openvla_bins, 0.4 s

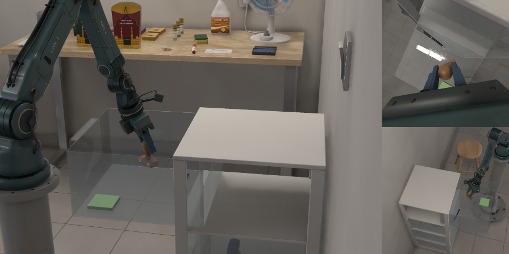R -121 57 1743, 33 80 50, 48 31 -82, 29. Camera 849, -1 -93 -36

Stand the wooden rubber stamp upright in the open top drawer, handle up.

129 188 151 128 128 128 0
